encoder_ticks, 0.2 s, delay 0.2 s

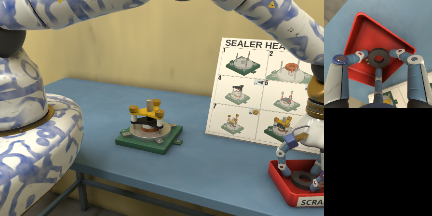R joints 67 69 2 57 -2 55 -90, 310 -558 24, 0 0 -100, 91 42 0, 56, tips 0 -35 146, 32 20 147, -30 20 146. Torso joints 585. Base. Camera -280 -458 404, 85 35 -39, 38 -92 0
2806,2828,2067,2696,2025,2668,1029,56,0,-35,146,32,20,147,-30,20,146,585,0,0,2048

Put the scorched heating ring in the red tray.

2795,2714,2069,2798,2026,2680,1043,68,0,-44,146,38,23,147,-38,22,147,585,0,0,2048
